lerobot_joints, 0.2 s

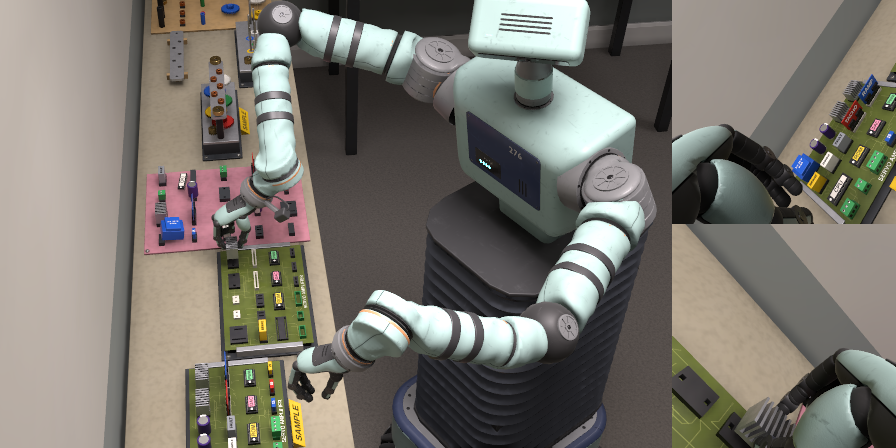R joints 105 74 -112 117 -152 77 -90, 533 -292 864, 1 -2 -100, 87 -50 2, 9, tips 13 24 104, 13 53 105, 6 37 53. L joints 81 42 -25 60 102 -101 11, 681 201 1024, 0 0 -100, -71 70 0, 10, tips 13 -28 105, 18 -51 105, 4 -51 106. Torso joints 195. Base. Camera 1195 931 2160, -44 -59 -67, -80 60 0
{"right_j1.pos": 104.5, "right_j2.pos": 73.8, "right_j3.pos": -112.0, "right_j4.pos": 116.8, "right_j5.pos": -152.4, "right_j6.pos": 77.3, "right_j7.pos": -90.4, "right_grip.pos": 11, "right_thumb_x.pos": 12.6, "right_thumb_y.pos": 24.2, "right_thumb_z.pos": 104.3, "right_index_x.pos": 12.7, "right_index_y.pos": 53.1, "right_index_z.pos": 105.2, "right_middle_x.pos": 5.6, "right_middle_y.pos": 37.5, "right_middle_z.pos": 52.8, "left_j1.pos": 81.1, "left_j2.pos": 41.6, "left_j3.pos": -24.6, "left_j4.pos": 60.3, "left_j5.pos": 101.9, "left_j6.pos": -100.9, "left_j7.pos": 10.6, "left_grip.pos": 13, "left_thumb_x.pos": 12.8, "left_thumb_y.pos": -28.0, "left_thumb_z.pos": 104.7, "left_index_x.pos": 17.8, "left_index_y.pos": -50.6, "left_index_z.pos": 105.2, "left_middle_x.pos": 3.6, "left_middle_y.pos": -51.0, "left_middle_z.pos": 105.5, "t1.pos": 194.7, "forward.pos": 0.0, "left.pos": 0.0, "turn_left.pos": 0.0}

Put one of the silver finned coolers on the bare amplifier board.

{"right_j1.pos": 103.7, "right_j2.pos": 73.1, "right_j3.pos": -111.5, "right_j4.pos": 116.5, "right_j5.pos": -153.1, "right_j6.pos": 77.4, "right_j7.pos": -89.9, "right_grip.pos": 0, "right_thumb_x.pos": 13.8, "right_thumb_y.pos": 38.8, "right_thumb_z.pos": 100.1, "right_index_x.pos": 14.6, "right_index_y.pos": 39.2, "right_index_z.pos": 101.1, "right_middle_x.pos": 5.6, "right_middle_y.pos": 37.5, "right_middle_z.pos": 52.7, "left_j1.pos": 81.1, "left_j2.pos": 41.3, "left_j3.pos": -23.6, "left_j4.pos": 60.4, "left_j5.pos": 101.5, "left_j6.pos": -101.7, "left_j7.pos": 10.9, "left_grip.pos": 12, "left_thumb_x.pos": 12.8, "left_thumb_y.pos": -28.0, "left_thumb_z.pos": 104.8, "left_index_x.pos": 17.7, "left_index_y.pos": -50.9, "left_index_z.pos": 105.8, "left_middle_x.pos": 3.6, "left_middle_y.pos": -51.1, "left_middle_z.pos": 105.6, "t1.pos": 193.3, "forward.pos": 0.0, "left.pos": 0.0, "turn_left.pos": 0.0}
